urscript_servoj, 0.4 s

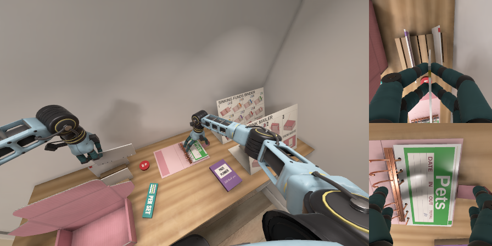R joints 59 32 -72 57 -109 76 -72, 566 -256 847, -1 4 -100, 9 -99 -4, 112, tips 19 -71 129, 19 71 128, -19 71 128, -19 -70 128. L joints 94 51 -96 101 -98 83 54, 523 228 1042, 17 6 -98, 98 5 17, 0, tips 18 6 131, 19 -8 130, -19 -7 131, -19 7 130. Torso joints 778. Base. Camera 133 -27 1484, 69 -24 -68, -33 -94 0
servoj([1.0380, 0.5630, -1.2634, 1.0027, -1.9085, 1.3309, -1.2607]) # right
rq_move(0) # right
set_thumb([0.019, -0.071, 0.129]) # right
set_index([0.019, 0.071, 0.128]) # right
set_middle([-0.019, 0.071, 0.128]) # right
set_ring([-0.019, -0.070, 0.128]) # right
servoj([1.6455, 0.8838, -1.6791, 1.7632, -1.7068, 1.4465, 0.9459]) # left
rq_move(255) # left
set_thumb([0.018, 0.006, 0.131]) # left
set_index([0.019, -0.008, 0.130]) # left
set_middle([-0.019, -0.007, 0.131]) # left
set_ring([-0.019, 0.007, 0.130]) # left
set_torso([0.778])
set_base([0.000, 0.000, 0.0000])

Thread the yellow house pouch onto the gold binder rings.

servoj([1.1208, 0.7111, -1.2155, 1.1744, -1.8408, 1.5179, -1.1271]) # right
set_thumb([0.019, -0.067, 0.131]) # right
set_index([0.019, 0.067, 0.131]) # right
set_middle([-0.019, 0.067, 0.131]) # right
set_ring([-0.019, -0.066, 0.132]) # right
servoj([1.6968, 0.7874, -1.7477, 2.0432, -1.9799, 1.4318, 1.1496]) # left
set_thumb([0.018, -0.007, 0.125]) # left
set_index([0.019, 0.008, 0.122]) # left
set_middle([-0.019, 0.012, 0.120]) # left
set_ring([-0.019, -0.011, 0.121]) # left
set_base([0.000, 0.000, 0.0002])
